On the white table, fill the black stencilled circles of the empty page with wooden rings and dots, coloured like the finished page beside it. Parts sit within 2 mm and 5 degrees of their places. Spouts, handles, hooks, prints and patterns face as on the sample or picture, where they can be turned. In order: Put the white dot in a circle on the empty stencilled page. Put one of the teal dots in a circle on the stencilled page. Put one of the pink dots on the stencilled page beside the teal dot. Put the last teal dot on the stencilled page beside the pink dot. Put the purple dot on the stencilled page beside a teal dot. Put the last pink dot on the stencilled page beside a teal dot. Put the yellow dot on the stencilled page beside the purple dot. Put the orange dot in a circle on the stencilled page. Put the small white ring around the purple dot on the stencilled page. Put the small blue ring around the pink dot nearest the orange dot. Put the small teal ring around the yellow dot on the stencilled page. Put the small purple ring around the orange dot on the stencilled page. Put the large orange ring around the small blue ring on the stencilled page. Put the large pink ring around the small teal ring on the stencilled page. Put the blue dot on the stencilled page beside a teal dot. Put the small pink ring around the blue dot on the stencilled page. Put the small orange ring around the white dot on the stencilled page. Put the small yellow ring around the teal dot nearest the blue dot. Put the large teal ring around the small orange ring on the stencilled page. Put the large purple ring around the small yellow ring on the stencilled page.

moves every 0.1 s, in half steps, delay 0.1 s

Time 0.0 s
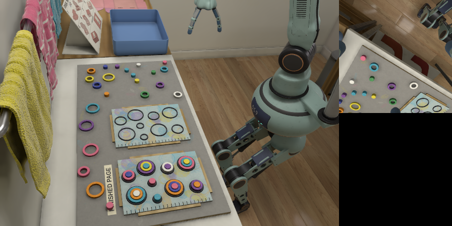C543 R550646557501600500529500404142t500418647i571541647m429541647e616554508

hold
B504502500
B514506500
B527513500
B539519500
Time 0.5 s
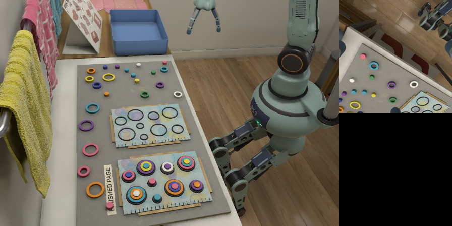C543 R547646554500600499529499404142t500418647i571541647m429541647e611554504

B548523500
B554525500
B554525500
B550524500
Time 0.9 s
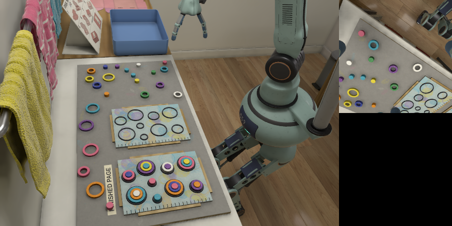C543 R527646537501600500529500404142t500418647i571541647m429541647e593554487

B544521500
B534516500
B522510500
hold
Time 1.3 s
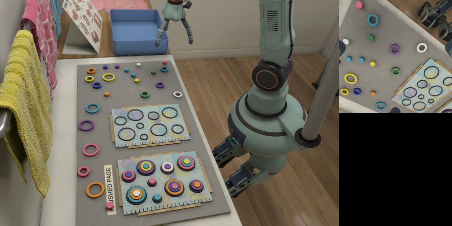C543 R514646525501600500529500404142t500418647i571541647m429541647e581554476

hold
hold
hold
hold
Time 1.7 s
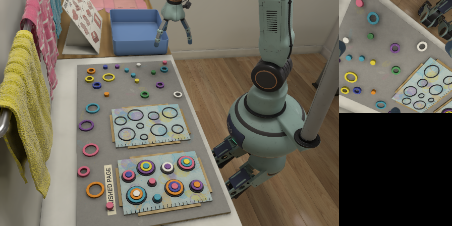C543 R515646525501600500529500404142t500418647i571541647m429541647e581554476

hold
hold
hold
hold
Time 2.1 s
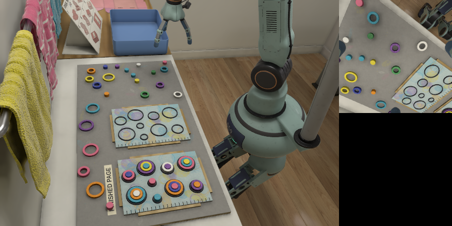C543 R515646525501600500529500404142t500418647i571541647m429541647e581554476

hold
hold
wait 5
R493504507500506500500t500505500i495497500m505497500
R483508515500512500500t500512500i490494500m510494500
